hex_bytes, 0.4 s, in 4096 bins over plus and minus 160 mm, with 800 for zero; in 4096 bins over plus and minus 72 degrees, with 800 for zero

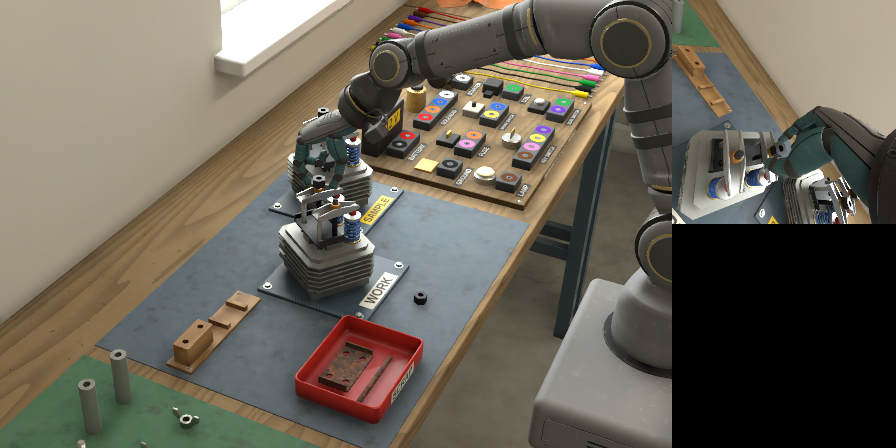R -10 731 1217, 1 100 1, -96 1 28, 15, tips 13 20 105, 13 59 106, 5 36 62. Base. Camera 887, 1 55 83, 100 -2 0

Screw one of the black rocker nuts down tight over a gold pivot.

7FE8097F97FA7FE33CD248008008008008008008007FD80C800800800
